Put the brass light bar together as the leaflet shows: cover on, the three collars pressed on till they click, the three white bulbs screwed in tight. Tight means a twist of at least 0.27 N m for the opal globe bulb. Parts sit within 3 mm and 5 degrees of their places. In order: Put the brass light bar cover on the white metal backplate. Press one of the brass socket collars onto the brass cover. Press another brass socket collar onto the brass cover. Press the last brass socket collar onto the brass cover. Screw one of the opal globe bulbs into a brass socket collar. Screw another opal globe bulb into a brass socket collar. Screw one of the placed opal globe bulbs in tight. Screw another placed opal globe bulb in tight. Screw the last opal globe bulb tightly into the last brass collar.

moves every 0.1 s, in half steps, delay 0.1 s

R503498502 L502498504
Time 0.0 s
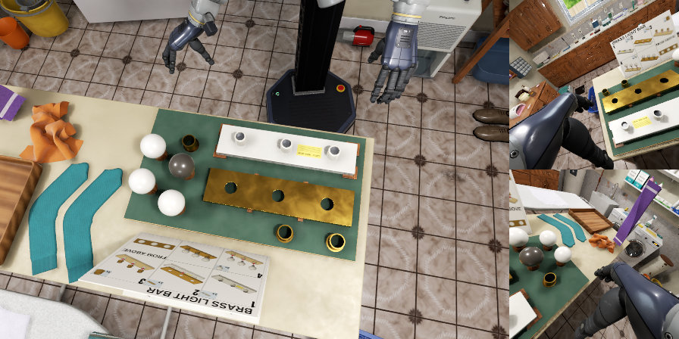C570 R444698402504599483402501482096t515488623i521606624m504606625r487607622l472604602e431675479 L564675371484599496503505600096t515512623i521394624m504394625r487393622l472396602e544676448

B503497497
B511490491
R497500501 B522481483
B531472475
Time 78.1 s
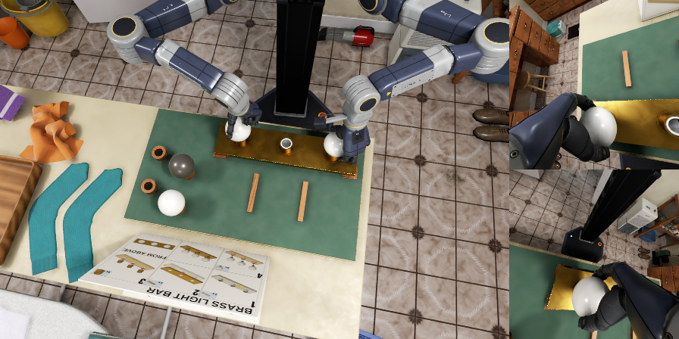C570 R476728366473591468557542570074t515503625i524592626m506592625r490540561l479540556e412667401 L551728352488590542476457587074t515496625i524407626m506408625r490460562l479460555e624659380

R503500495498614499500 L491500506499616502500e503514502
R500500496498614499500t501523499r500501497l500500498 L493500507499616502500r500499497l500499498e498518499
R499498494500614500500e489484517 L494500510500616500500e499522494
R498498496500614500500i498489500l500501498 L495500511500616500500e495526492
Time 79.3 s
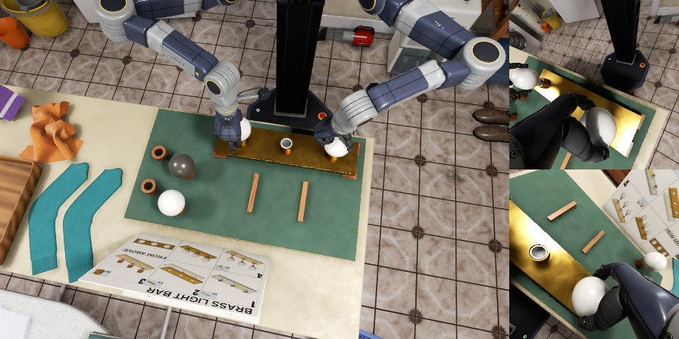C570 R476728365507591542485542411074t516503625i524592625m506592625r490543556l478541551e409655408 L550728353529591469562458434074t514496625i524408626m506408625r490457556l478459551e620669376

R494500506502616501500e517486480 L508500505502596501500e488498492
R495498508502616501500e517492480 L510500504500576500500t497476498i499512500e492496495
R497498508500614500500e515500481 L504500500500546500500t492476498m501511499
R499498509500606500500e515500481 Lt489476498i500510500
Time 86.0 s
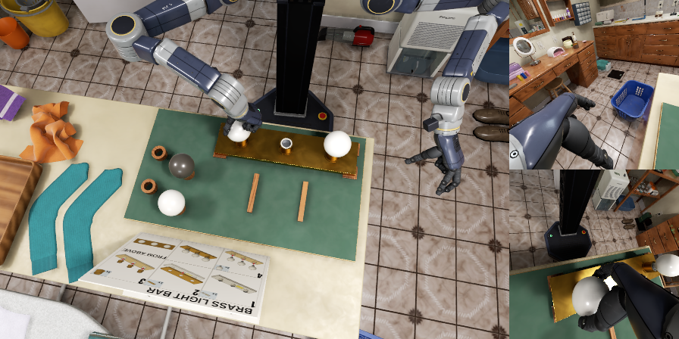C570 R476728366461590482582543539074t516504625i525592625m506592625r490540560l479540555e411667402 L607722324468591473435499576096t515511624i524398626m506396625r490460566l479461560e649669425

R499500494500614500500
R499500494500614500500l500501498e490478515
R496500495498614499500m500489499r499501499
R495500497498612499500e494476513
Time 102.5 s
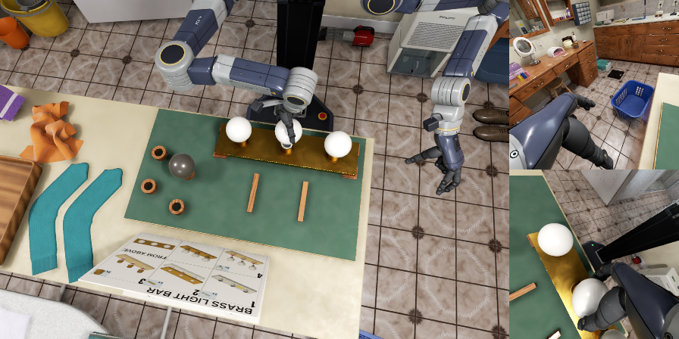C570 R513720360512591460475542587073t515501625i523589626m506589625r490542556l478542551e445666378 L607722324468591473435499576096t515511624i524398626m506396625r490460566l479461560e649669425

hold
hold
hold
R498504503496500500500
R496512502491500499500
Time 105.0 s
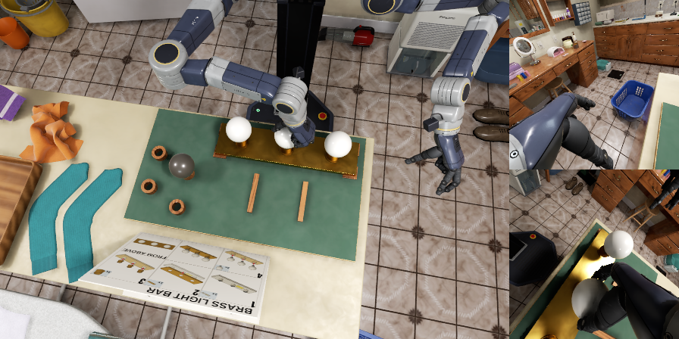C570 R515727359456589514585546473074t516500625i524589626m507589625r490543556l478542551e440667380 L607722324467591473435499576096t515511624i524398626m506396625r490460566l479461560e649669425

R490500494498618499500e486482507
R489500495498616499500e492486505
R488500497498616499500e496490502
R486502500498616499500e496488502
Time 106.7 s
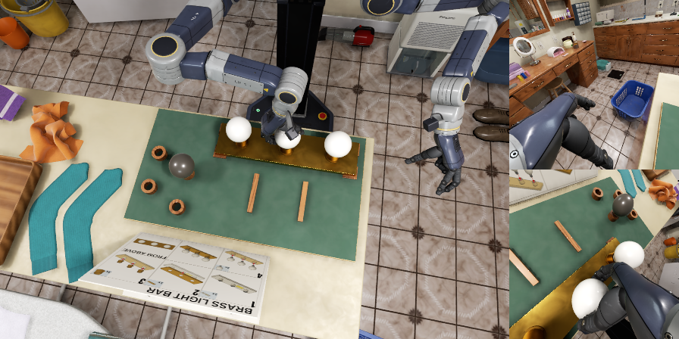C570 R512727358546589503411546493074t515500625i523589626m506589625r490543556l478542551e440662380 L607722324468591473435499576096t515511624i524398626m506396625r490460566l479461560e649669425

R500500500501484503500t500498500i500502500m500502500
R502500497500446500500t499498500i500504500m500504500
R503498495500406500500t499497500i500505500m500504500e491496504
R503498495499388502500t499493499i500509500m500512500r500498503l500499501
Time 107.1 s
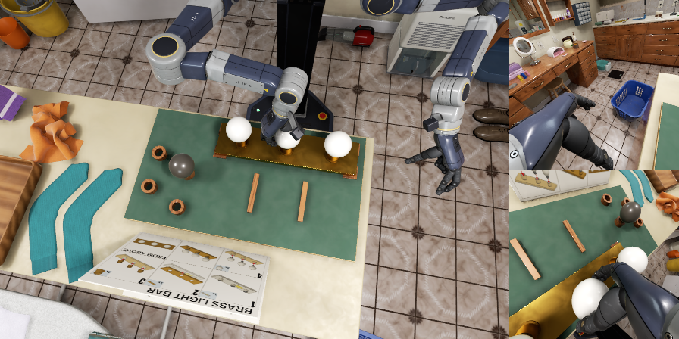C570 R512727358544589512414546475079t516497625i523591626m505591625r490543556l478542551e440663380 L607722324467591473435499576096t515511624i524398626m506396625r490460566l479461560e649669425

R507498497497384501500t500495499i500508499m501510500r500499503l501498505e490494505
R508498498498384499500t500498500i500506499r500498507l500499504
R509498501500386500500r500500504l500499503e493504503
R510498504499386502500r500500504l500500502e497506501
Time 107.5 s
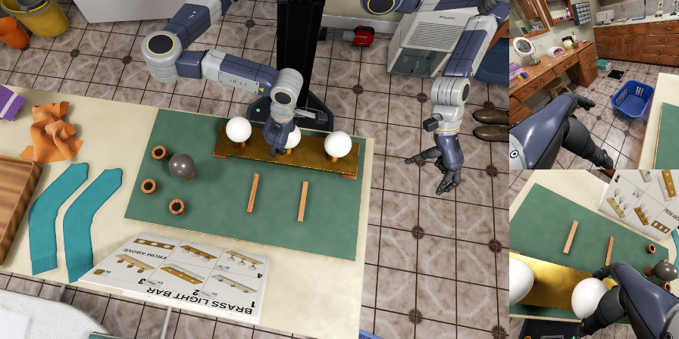C570 R513727357519589541464545418094t515491624i523598627m506602626r490542560l478540555e438662381 L607723324467591473435499576096t515511624i524398626m506396625r490460566l479461560e649669425

R508498505497384501500r500500502e494510501
R507498507498384499500r500500502l500500502e494514501
R506498509499386497500r500500502e501518498
R504498509498386499500r500500502l500500502e504518498
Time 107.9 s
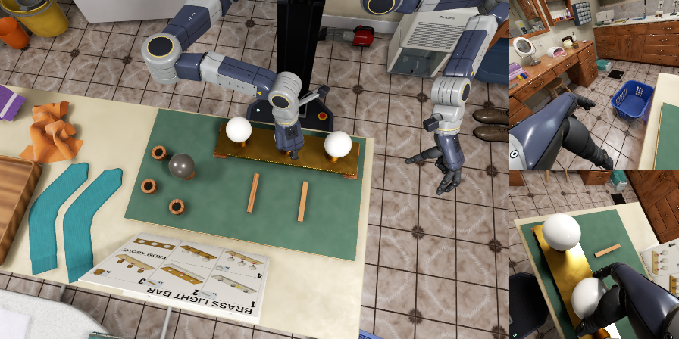C570 R514727358480590540540544420094t515492624i523599626m506602625r490541564l478540557e437664381 L607722324468591473435499576096t515511624i524398626m506396625r490460566l479461560e649669425

R501500510498384499500r500499501e510518495
R500498512500384500500r500499501l501500501e512520493
R497498512498386499500e513518494
R497500512499386497500l501499501e513514494
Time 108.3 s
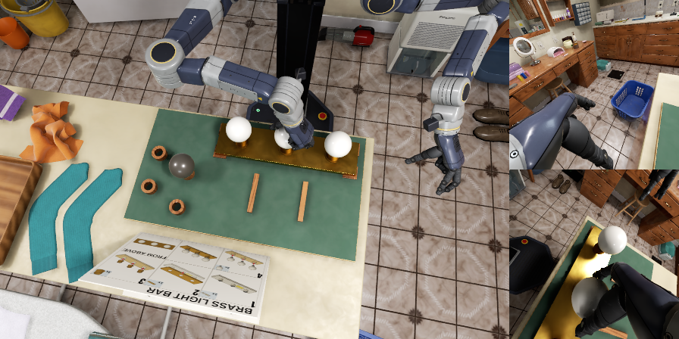C570 R514727358457590510588544480094t515492624i523599626m506602625r490541566l478540559e439668380 L607722324468591473435499576096t515511624i524398626m506396625r490460566l479461560e649669425

R494498510501384498500e513510494
R492498509500384500500e516508494
R493498507500386500500e516506494
R492498505500386500500e519504493
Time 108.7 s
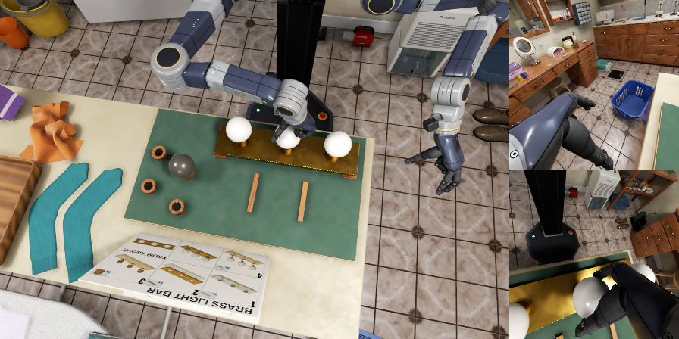C570 R513727359466590473571543555094t515492624i523599626m506602625r490540566l479539560e442670379 L607722324468591473435499576096t515511624i524398626m506396625r490460566l479461560e649669425

R491500504501384498500e516498494
R491498504501384498500e512498496
R490498501500394500500e509496496
R494498501500434500500
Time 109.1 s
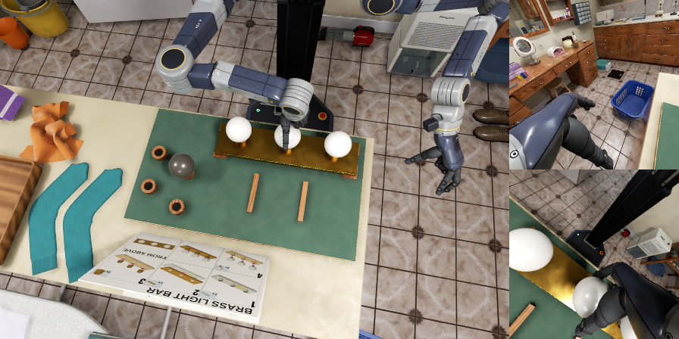C570 R513726359500590457502543590094t515492624i523599626m506602625r490540566l479539560e444670378 L607723324467591473435499576096t515511624i524398626m506396625r490460566l479461560e649669425

hold
hold
R497500501499500502500
hold
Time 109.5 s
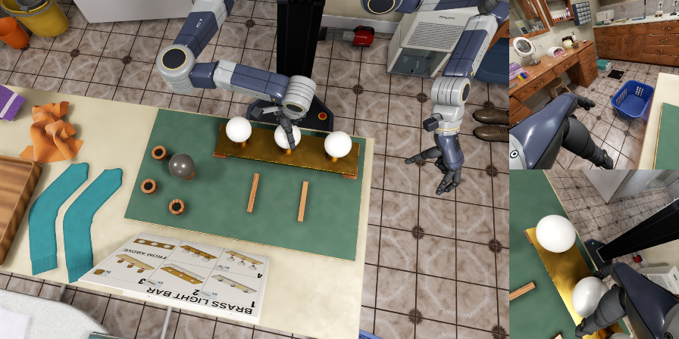C570 R513726359512591459476542587094t515492624i523599626m506602625r490540566l479539560e445670378 L607722324467591473435499576096t515511624i524398626m506396625r490460566l479461560e649669425

Rt500504500i501501499m500496500
R498498503500504500500t500512500i501493499m500488500
R498498503500506500500t500512500
R499500502500506500500t500511500i500506498m500488500
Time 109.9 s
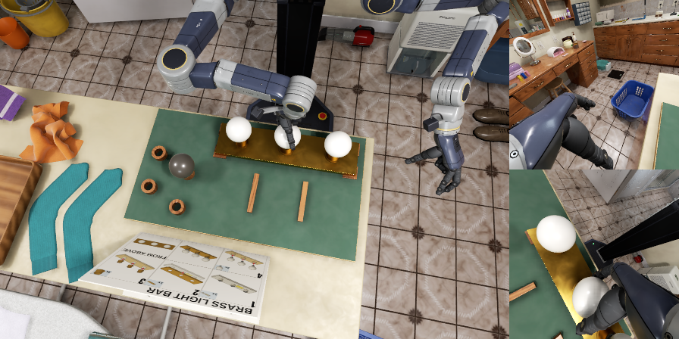C570 R513726359511591459476543587086t515497625i524597627m506598625r490540566l479539560e445669378 L607722324468591473435499576096t515511624i524398626m506396625r490460566l479461560e649669425

R499500502500508500500t499500500i500506499m500499500
R501498503500516500500t500509501i499499501m500495500r500500498l500501498
R501498503500530500500t502520500i499488502m499490499r500500497l500500497
R503500502498564499500t503526499i499487502m499487499l501500497e497502501
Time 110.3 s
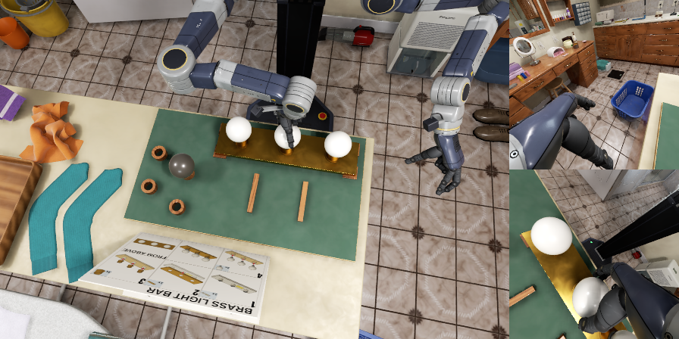C570 R513726359507591458483542589079t514502624i524599626m507594626r490540566l479539559e445670378 L607722324468591473435499576096t515511624i524398626m506396625r490460566l479461560e649669425

R506500502498598499500m499486499r500500497l501500497
R504500500501612498500t502525498i499490500m500484498r500500497e484504506
R506500499501614498500l500500498
R504500498498614499500r500500497l500500498e484500506
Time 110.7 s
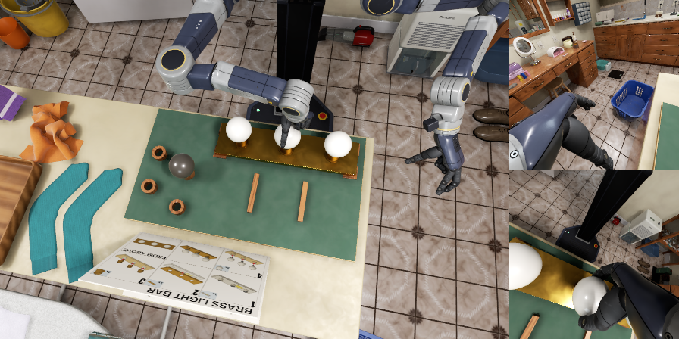C570 R513726359481591462541542581074t515505625i523594627m506593625r490540562l479539555e444671378 L607722324468591473435499576096t515511624i524398626m506396625r490460566l479461560e649669425

R502500497498614499500t501525498l500500498e481492507
R502500494500614500500
R500500493500614500500r500501498l500501498e483488508
R497500493498614499500
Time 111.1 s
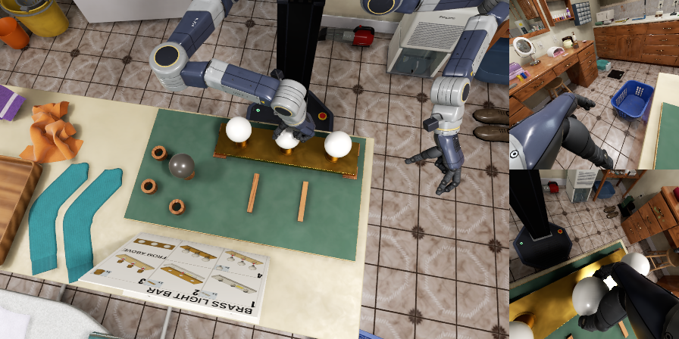C570 R514727359458590491588543520074t516504625i523593626m506593625r491540559l479539553e440669380 L607722324467591473435499576096t515511624i524398626m506396625r490460566l479461560e649669425

R496500495498614499500e483484508
R494500494498614499500r499501498l500501499
R493500496500614500500e490480505
R490500496500616500500e499478502
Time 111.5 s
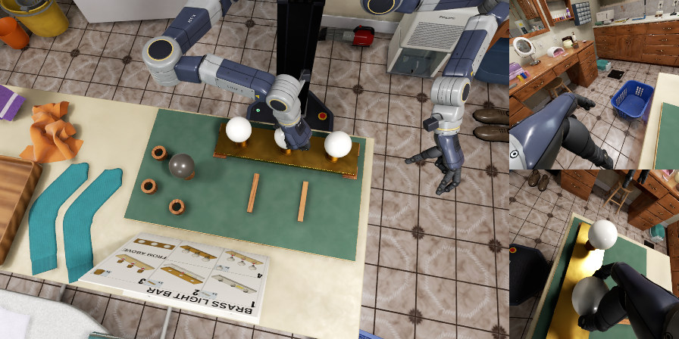C570 R514727358466591525572542445074t516504625i524593626m507593625r490541557l479541552e437666382 L607722324467591473435499576096t515511624i524398626m506396625r490460566l479461560e649669425

R489500498500616500500r500502499l500501500e502480501
R491500499498614499500e503486499
R490498501500614500500e509488496
R489500502500614500500e516490494
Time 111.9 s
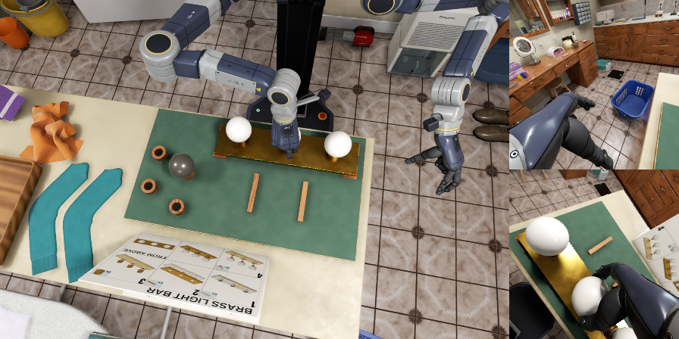C570 R513727358498591542505542409074t516504625i523593626m507593625r490543556l478542551e436662382 L607723324467591473435499576096t515511624i524398626m506396625r490460566l479461560e649669425

R491500504499614502500e517496492
R491498506499614502500e521502490
R493498507500616500500e521508490
R493500507500616500500e520504491
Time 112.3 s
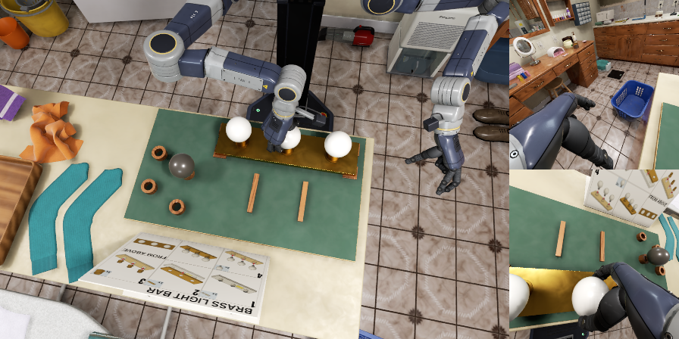C570 R513727358531591528434542438074t516504625i523593626m507592625r490543556l478542551e440661380 L607722324468591473435499576096t515511624i524398626m506396625r490460566l479461560e649669425

R495498508502606501500e520508491
R496498507502566501500e513508494
hold
hold
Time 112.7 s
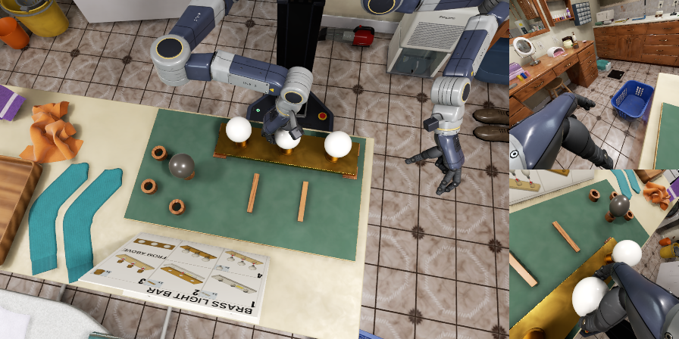C570 R513727358543590501410543498074t515504625i523592626m506592625r490543556l478542551e443662379 L607722324468591473435499576096t515511624i524398626m506396625r490460566l479461560e649669425

hold
Rt501513500i500496501m500493500
R498498503500496500500t499500500i500499500m500499500
R498498503500492500500t500498500i500501500m500501500
R497498501500484500500t500498500i500503500m500503500
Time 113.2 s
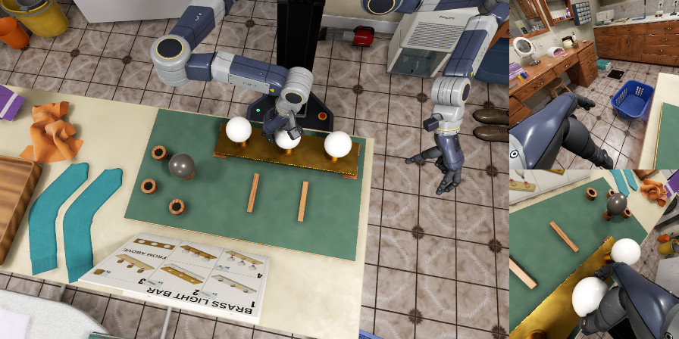C570 R513727358542591500409542498075t515503624i523593626m506593625r490543556l478542551e443662379 L607722324468591473435499576096t515511624i524398626m506396625r490460566l479461560e649669425

R498498499500446500500t500497500i500504500m500504500
R502498497500404500500t500491500i500506500m500508500r500499502l500499501e487492506
R504500498500386500500t500491499i500507499m500507500r500497503l501498505
R504500498500384500500t500494499i500504499r500499505l500499503e483496508
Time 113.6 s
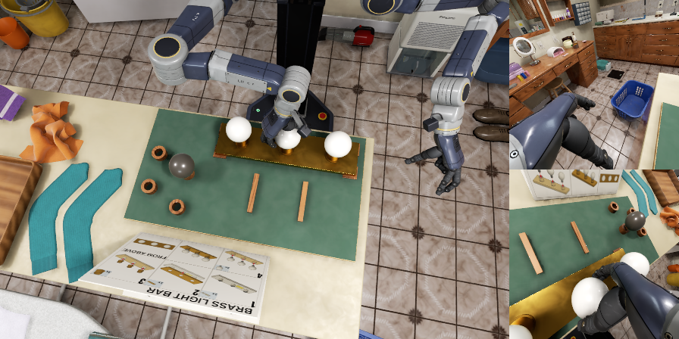C570 R513727358539591518418542462085t515497625i523598626m506597625r490543556l478542551e441662380 L607722324468591473435499576096t515511624i524398626m506396625r490460566l479461560e649669425

R504500498500384500500r500499503l501499506
R506498499500384500500r500500502e487502506
R506498502500384500500i500501500r500501504l501499504
R505498503498382499500r500500504e487510506
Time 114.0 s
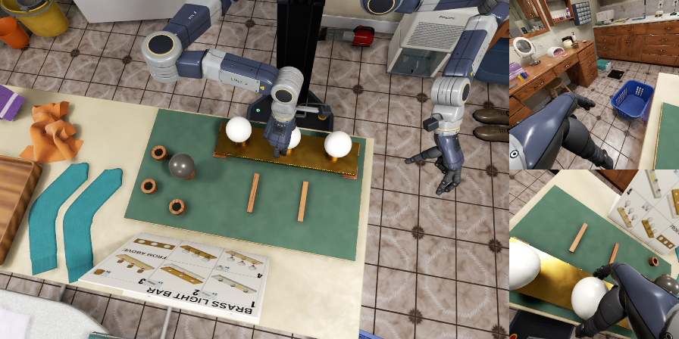C570 R513727358510590541478543412096t515491624i523602625m506602625r490541561l479540557e438661381 L607722324468591473435499576096t515511624i524398626m506396625r490460566l479461560e649669425

R506500506498382499500
R506498506500384500500e501518498
R505498508500384500500r500499501e504516498
R504500509498384499500r500499501e508520495
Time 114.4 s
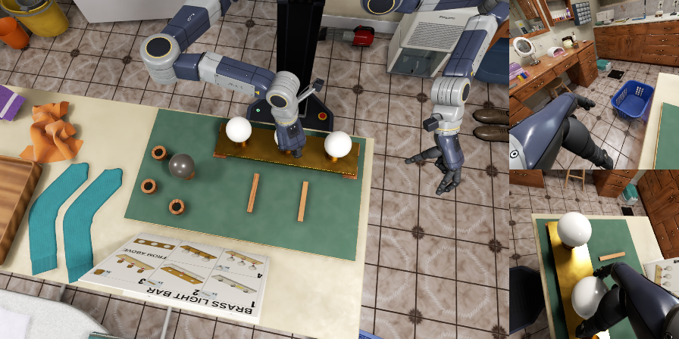C570 R514727358474590534555543428096t515491624i524603625m506602625r490541565l479539559e436665382 L607722324468591473435499576096t515511624i524398626m506396625r490460566l479461560e649669425

R501500510500384500500e510522492
R498498511500384500500r500500501e517516492
R498500511500382500500e517514492
R496498510501382498500e520510491
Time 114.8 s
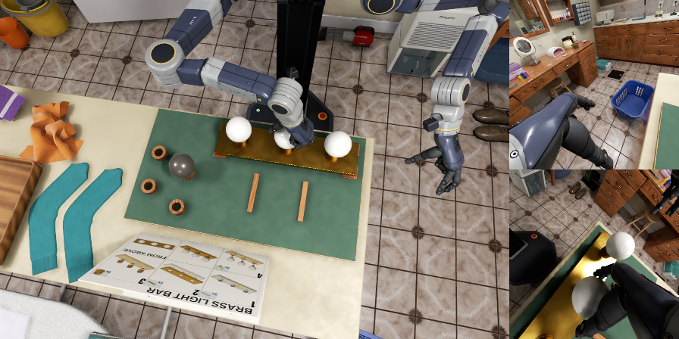C570 R514727358457590501590543497096t515491624i523602625m506602625r490540566l479539559e439668381 L607723324468591473435499576096t515511624i524398626m506396625r490460566l479461560e649669425

R495498508500384500500e516512494
R493500507500384500500e516508494
R491500506500384500500e516502494
R491500506500384500500e519500493
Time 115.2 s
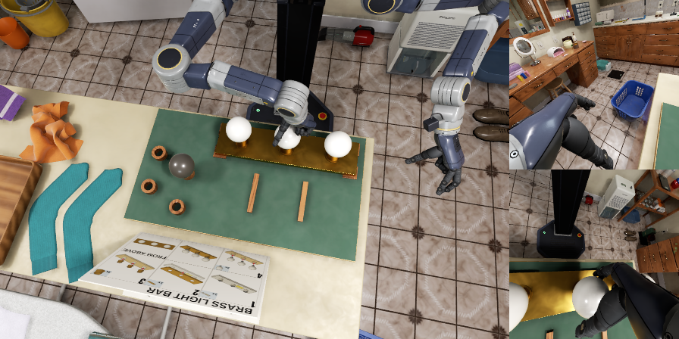C570 R514727359473591467558542569096t515491624i523602625m506602625r490540566l479539559e442670379 L607722324468591473435499576096t515511624i524398626m506396625r490460566l479461560e649668425

R491498504500384500500e512498496
R492500502500392500500e507494497
R493500503500434500500
R496498502500478500500
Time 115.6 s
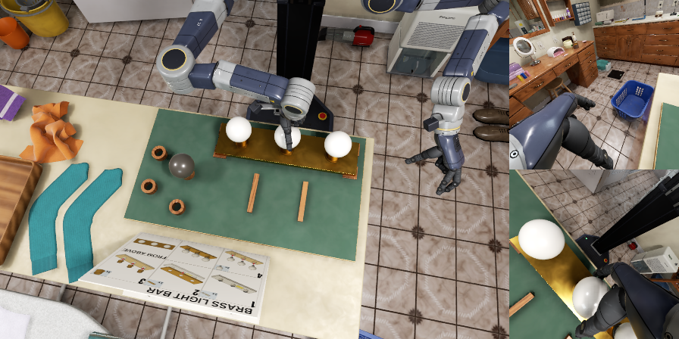C570 R513727359508590458485543589096t515491624i523602625m506602625r490540566l479539559e445670378 L607722324468591473435499576096t515511624i524398626m506396625r490460566l479461560e649668425

R500498500500496500500
R499500502
Rt500507501i500497500m500496500
R498498503500504500500t500515501i500489500m500488500
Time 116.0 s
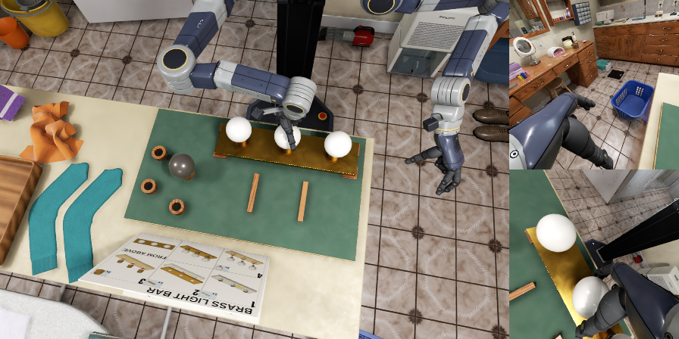C570 R513727359512591459476542587096t515491624i523602625m506602625r490540566l479539559e445670378 L607722324468591473435499576096t515511624i524398626m506396625r490460566l479461560e649669425

Ri500489500m500488500
R499500502500506500500t500511500i500490500m500488500
R499500502500510500500t500502500i500500501m500498500
R499498502498518499500t501513501i500496501m500494500r500500498l500500499
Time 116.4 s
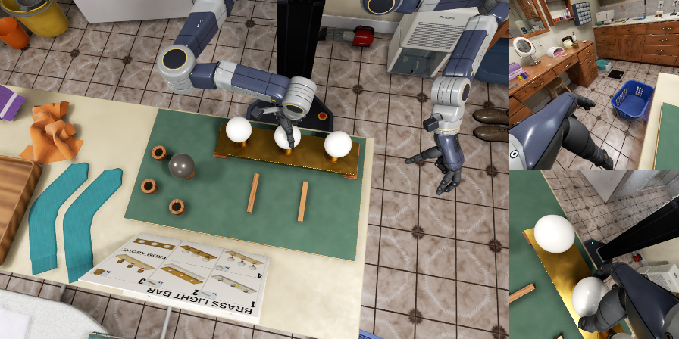C570 R513727359510591459478542588076t514502624i524593625m506593625r490540566l479539559e445670378 L607722324468591473435499576096t515511624i524398626m506396625r490460566l479461560e649669425

R500498500498530499500t502524500i499491501m500489500r500500497l500500497
R503500502500564500500t503527499i499487500m500486499e500502500
R506500502500598500500r500500497
R506500499500610500500m499485498r500500497l501501498e491502504
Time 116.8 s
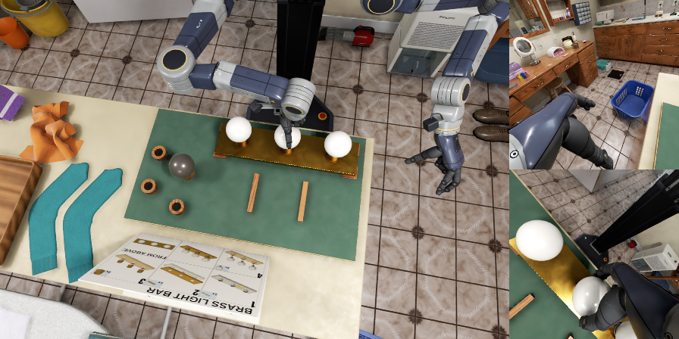C570 R513727359498591458504542591074t514504625i524593626m507593625r490540564l479539557e445670378 L607722324467591473435499576096t515511624i524398626m506396625r490460566l479461560e649669425

R504500498498614499500l501501498
R504500498498614499500t502525498r500500497l501501498e484498506
R503500495500614500500m500486499r500500497l500500498
R500500493500614500500e481488507
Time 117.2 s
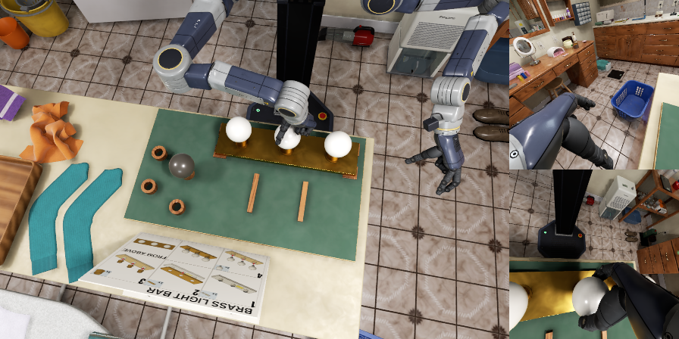C570 R514727359466590474571543556073t515504625i524593626m506593625r490540561l479540555e442670379 L607722324468591473435499576096t515511624i524398626m506396625r490460566l479461560e649669425

R499500494498614499500r500501497l500500498
R497500493498614499500
R494500494498614499500e483480508
R494500494500616500500r499501499l500501499e490476505
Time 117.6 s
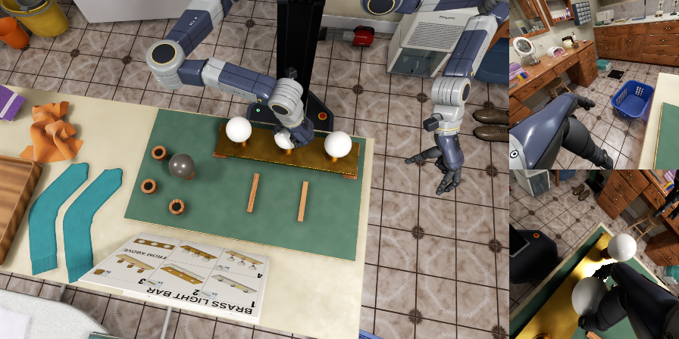C570 R514727358459591509589542481074t516504625i524593626m506593625r491541557l479540552e438668381 L607722324467591473435499576096t515511624i524398626m506396625r490460566l479461560e649669425

R493500496500616500500e492480505
R492500497500614500500e499482502
R491498499500614500500t500526498r500502499e503486499
R490500501500614500500e509486496
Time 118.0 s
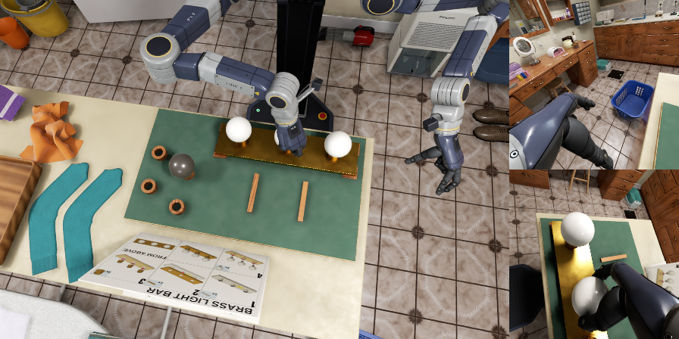C570 R514727358481591538542542420074t516504625i524592626m506592625r490542556l478541551e436664382 L607722324467591473435499576096t515511624i524398626m506396625r490460566l479461560e649669425

R490500501500614500500e512484496
R491500504499614502500
R490498505499614502500
R491500506500614500500e520498491
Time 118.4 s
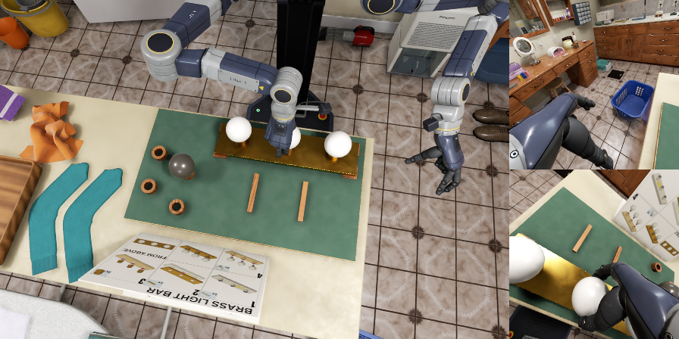C570 R513728358516591539466542416074t515504625i524592626m506592625r490543556l478541551e438661381 L607723324467591473435499576096t515511624i524398626m506396625r490460566l479461560e649669425

R493500507500616500500e520498491
R495498508500616500500e521510490
R495498508500606500500e517512492
R496500507500564500500e512502496
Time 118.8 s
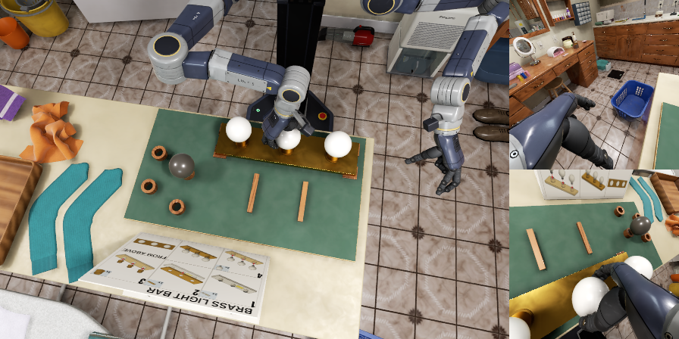C570 R513728358541591512413542473074t514504625i524592626m506592625r490543556l478541551e442662379 L607722324468591473435499576096t515511624i524398626m506396625r490460566l479461560e649669425

R497498505500522500500e503500499
hold
Rt503526499
Rt502520500i499491501m500490500
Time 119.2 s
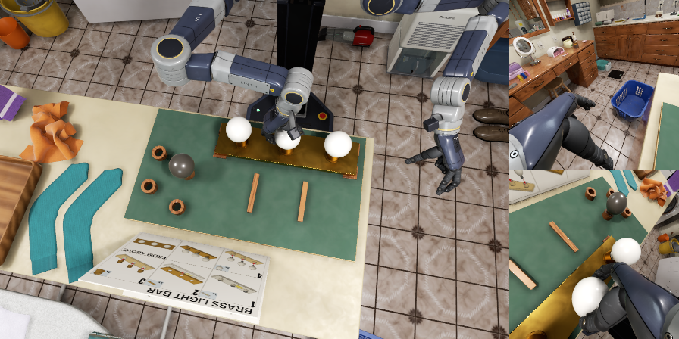C570 R513728358542591500409542499074t514504625i524592626m506592625r490543556l478541551e443662379 L607722324468591473435499576096t515511624i524398626m506396625r490460566l479461560e649669425

R499498502500498500500t501507500i500497500m500497500
R497498501500496500500t500499500i500501500m500501500
R497498501500494500500t499498500i500502500m500502500
R497498501500484500500t499497500i500503500m500503500
R498498499500446500500t499497500i500504500m500504500
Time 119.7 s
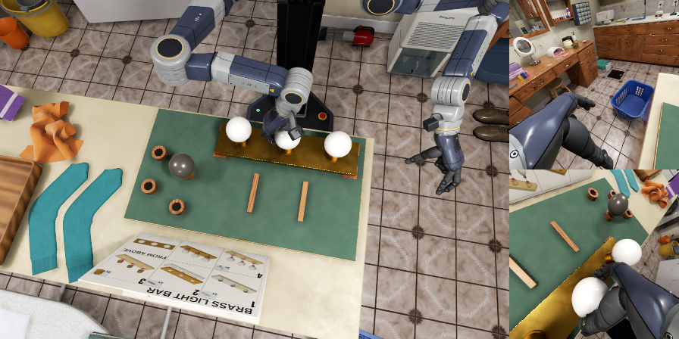C570 R513728358542591501409542496078t515501625i524594626m506594625r490543556l478541551e443662379 L607722324468591473435499576096t515511624i524398626m506396625r490460566l479461560e649669425

R502500497500406500500t500491500i500508500m500508500r500498504l500500503e487492506
R503500495500386500500i500506500l500499503
R504498498500384500500r500498507l501498506e481498507
R506500499500384500500r500500504e481500507
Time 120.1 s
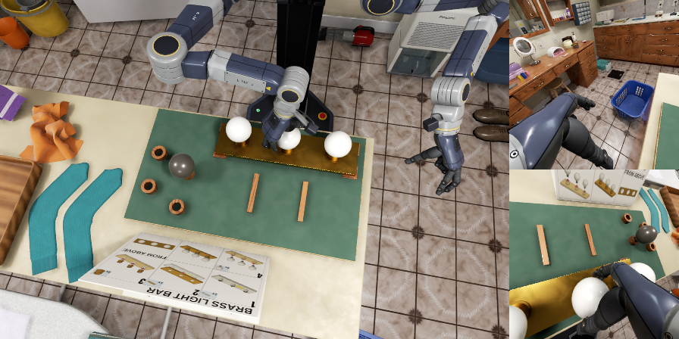C570 R513728358533591526428542445094t514493624i524602626m506601625r490542559l478541553e441661380 L607722324468591473435499576096t515511624i524398626m506396625r490460566l479461560e649669425

R506500499498384499500r500500504l500500503
R504500500498384499500t501500500l500500502e483506508
R505498503500382500500r500500502l500500502
R506498506500384500500e497514501
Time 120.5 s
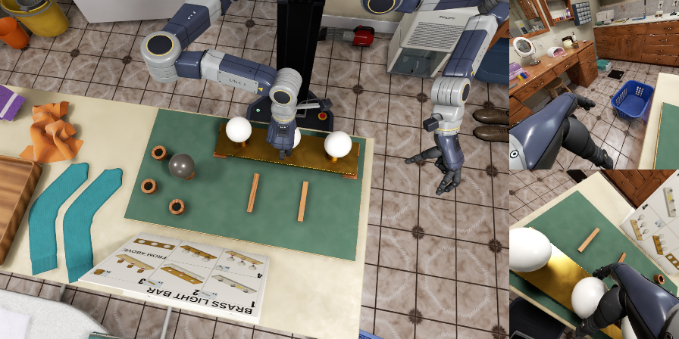C570 R513728358501591542498542409096t515492624i524602626m506602625r490541564l478540558e437662382 L607723324468591473435499576096t515511624i524398626m506396625r490460566l479461560e649669425

R506498506500384500500r500499501e494516501
R503500507498384499500r500499501e504520498
R504500509500384500500
R501498510500384500500r500500501e512520493
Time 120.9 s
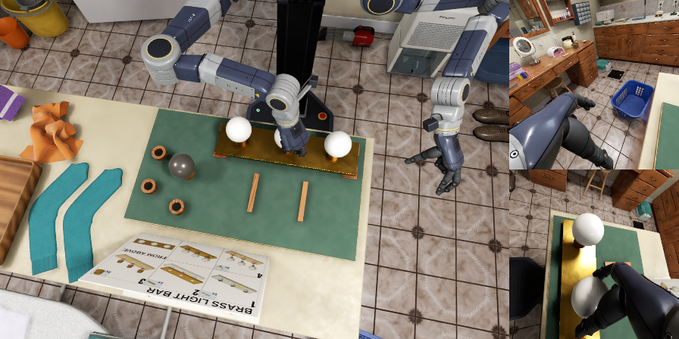C570 R514728358468591527569542442096t515492624i524602626m506602625r490540565l479539559e437666382 L607723324467591473435499576096t515511624i524398626m506396625r490460566l479461560e649669425

R498500511500382500500e514514493
R498498511500382500500e520514491
R496498510500384500500e520512491
R495500508501384498500e516510494
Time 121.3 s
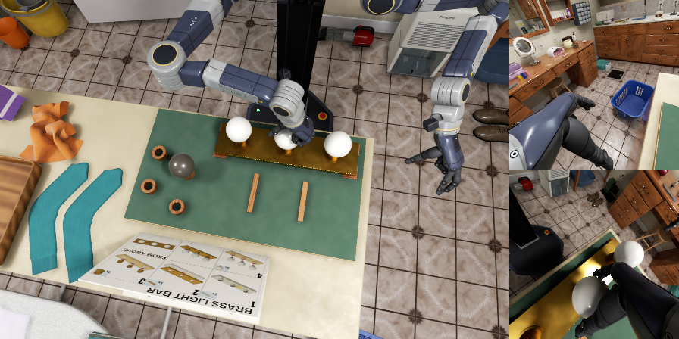C570 R514728358458590492589543518096t515492624i524602626m506602625r490540566l479539559e440669380 L607722324468591473435499576096t515511624i524398626m506396625r490460566l479461560e649669425

R492500509501384498500e516508494
R493500507500384500500e516502494
R492498505500382500500e519500493
R491498504500384500500e512498496
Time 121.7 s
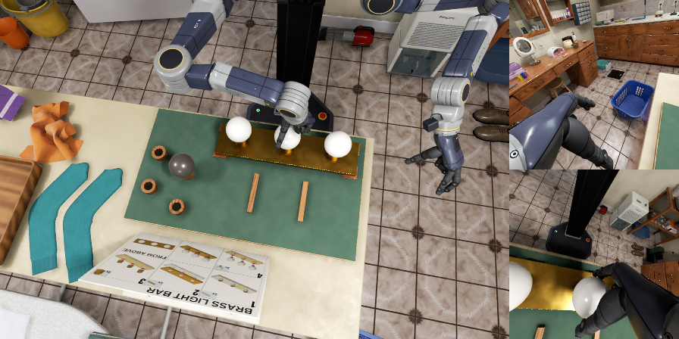C570 R513728359481591462542542580096t515492624i524602626m506602625r490540566l479539559e443671379 L607723324467591473435499576096t515511624i524398626m506396625r490460566l479461560e649669425

R491500504500392500500e507494497
R493500503500432500500
hold
hold
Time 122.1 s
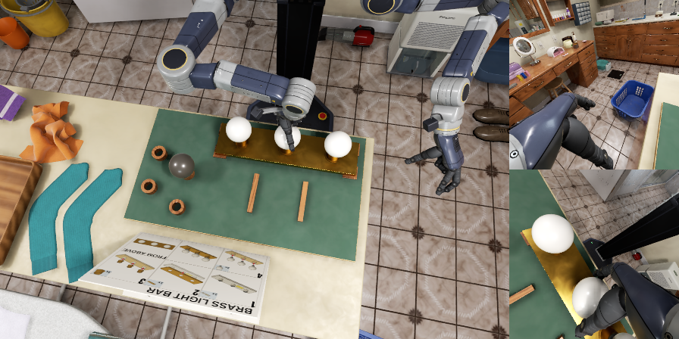C570 R513728359511591459477542588096t515492624i524602626m506602625r490540566l479539559e445670378 L607723324467591473435499576096t515511624i524398626m506396625r490460566l479461560e649669425

hold
Rt500505500i500498500m500496500
R499500502500504500500t500513500i500490500m500488500
R499500502500508500500
